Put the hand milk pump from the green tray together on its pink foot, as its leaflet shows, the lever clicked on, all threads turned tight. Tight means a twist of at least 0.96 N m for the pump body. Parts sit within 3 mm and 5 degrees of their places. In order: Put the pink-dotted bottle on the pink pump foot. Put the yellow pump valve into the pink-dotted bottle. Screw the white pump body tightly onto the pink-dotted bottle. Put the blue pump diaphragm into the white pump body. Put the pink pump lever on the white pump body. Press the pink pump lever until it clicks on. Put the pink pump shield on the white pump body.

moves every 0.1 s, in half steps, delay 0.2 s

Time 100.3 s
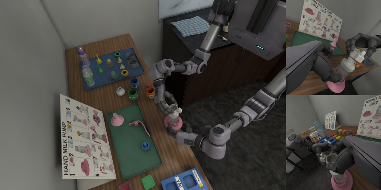C553 R528691369568558455445500417033t517522624i522569625m505570625r488562621l468565609e574692449 L532707353480542588598500522068t515495624i524412625m505412625r489460566l473463559e630692366

R500500500498496501500t502544481r499498499
R503498498499478506500
R508498497499460508500 L500500500
R507498499497456510500r500496499l501498500
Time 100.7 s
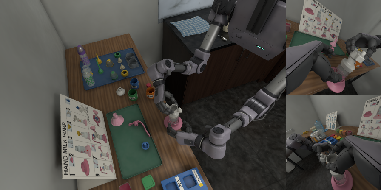C553 R528691369570559460451499413033t517522624i522569625m505570625r488563621l468565609e572691449 L532707354480542588598500522068t515495624i524412625m505412625r489460566l473463559e630692366

R507500502497460510500
R506502501497476505500
R502504499498490501500t501534488i499481494m500489496r500497499l501498500
Rt500512498i500493499m500496499r500499500l500499500
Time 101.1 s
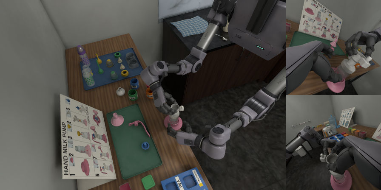C553 R530691370575562479477495403033t517522624i522569625m505570625r488562621l468566609e564685446 L532707353480542588598500522068t515495624i524412625m505412625r489460566l473463559e630692366

Rt500499500i500501500m500501500r500501500l500501500
hold
Ri500501500m500501500r500502500l500502500
Rt499500500m500501500
